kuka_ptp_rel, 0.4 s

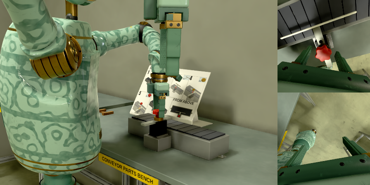R joints 22 130 -11 102 164 -109 37, 322 -498 390, 0 0 -100, 0 -100 0, 110. L joints 114 40 -117 128 -112 82 -108, 362 156 143, 1 -1 -100, 20 -98 1, 70. Torso joints 353. Base. Camera 260 -1065 442, 2 98 -18, 100 -2 2

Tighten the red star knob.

R: PTP_REL {A1 -0.06, A2 -0.19, A3 -0.07, A4 0.17, A5 -0.30, A6 0.20, A7 0.04}
L: PTP_REL {A1 6.36, A2 0.86, A3 4.40, A4 1.55, A5 6.71, A6 5.36, A7 1.41}
SET_torso({t1 1.6})
